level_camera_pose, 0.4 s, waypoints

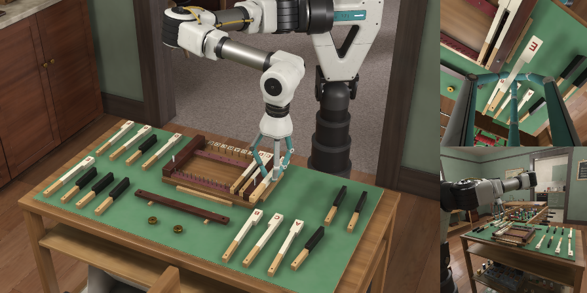R 114 960 1322, -4 100 2, 88 5 -47, 8, tips 0 -17 199, 5 5 197, -6 5 197. Base. Camera 1072, -1 54 84, 100 3 0
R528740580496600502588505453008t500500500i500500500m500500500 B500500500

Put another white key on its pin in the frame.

R513740606498600502588503452000t500516495i493489496m508490495 B500499501
